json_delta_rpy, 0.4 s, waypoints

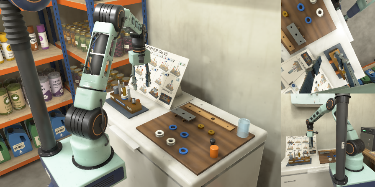R 470 305 184, 0 1 -100, -97 23 0, 57. Base. Camera -235 -722 784, 50 73 -46, 81 -59 -7

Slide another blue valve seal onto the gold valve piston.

{"arm": {"position": {"x": 14.6, "y": -140.2, "z": -32.9}, "rotation": {"roll": -0.2, "pitch": 0.0, "yaw": 7.4}}, "base": {"forward": 0.0, "left": 0.2, "turn_left": 0.0}}
